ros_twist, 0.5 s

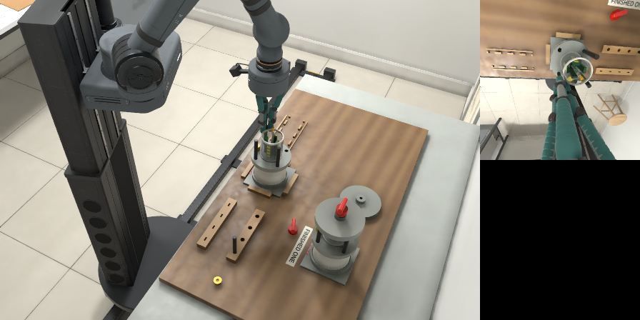R 419 -23 179, 0 0 -100, 45 -89 0, 8. Base. Camera 482 -1013 1070, -9 69 -72, 99 13 0

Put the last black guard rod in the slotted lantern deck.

twist: {linear: {x: 0.000, y: 0.000, z: 0.000}, angular: {x: 0.00, y: 0.00, z: 0.00}}
gripper: {position: 0.024}
cmd_vel: {linear: {x: 0.000, y: 0.000}, angular: {z: 0.000}}
